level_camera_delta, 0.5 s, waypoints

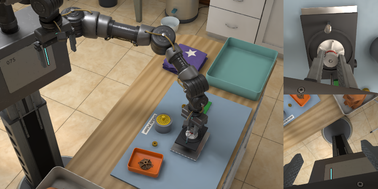R -284 808 967, 0 100 0, -73 0 -69, 110. L 222 1328 1063, 0 100 0, -71 0 70, 24. Base. Camera 2281, 0 72 70, 100 1 0

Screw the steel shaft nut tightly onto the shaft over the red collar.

R500500500 L500499500500576500489 B500500500
